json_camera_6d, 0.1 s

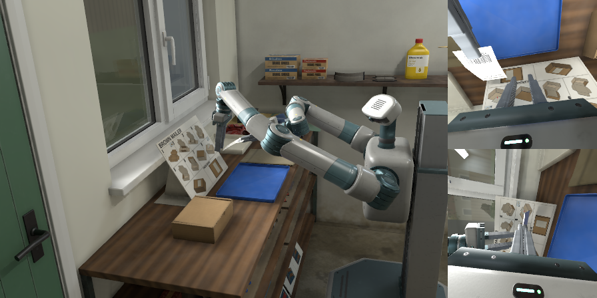R 92 -44 1964, -90 20 39, 31 92 24, 0. L -21 -9 1924, -11 91 39, -31 34 -89, 32. Base. Camera 821, -6 -94 -34
{"right": {"position": [0.092, -0.044, 1.964], "rotation": [0.313, -0.340, 0.887, 0.311, 0.919, 0.243], "gripper": 0.000}, "left": {"position": [-0.021, -0.009, 1.924], "rotation": [0.944, 0.222, -0.245, -0.311, 0.338, -0.888], "gripper": 0.032}, "base": [0.000, 0.000, 0.000]}

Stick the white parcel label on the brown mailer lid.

{"right": {"position": [0.092, -0.044, 1.963], "rotation": [0.314, -0.342, 0.886, 0.311, 0.918, 0.244], "gripper": 0.000}, "left": {"position": [-0.021, -0.008, 1.923], "rotation": [0.944, 0.222, -0.245, -0.311, 0.340, -0.888], "gripper": 0.032}, "base": [-0.002, 0.052, -0.002]}
